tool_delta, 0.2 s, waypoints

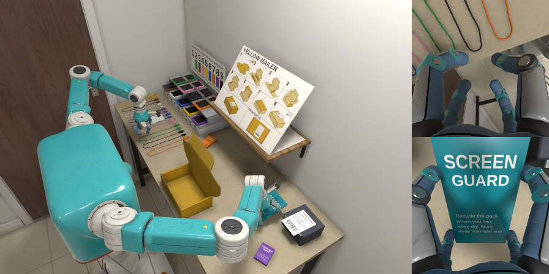R 242 979 676, 30 94 16, -26 24 -93, 117, tips 0 -65 124, 65 0 123, 0 66 123, -64 0 123. L -332 918 1131, 0 100 -1, 79 0 -62, 42, tips 0 27 123, 28 0 123, 0 -27 123, -28 0 123. Base. Camera 1900, 0 65 76, 100 0 0

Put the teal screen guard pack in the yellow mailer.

R481529468504503512485t500512502i479498502m500480503r521498502 L500500500500500500499t500499499i501500500m500500500r500500500 B500500500
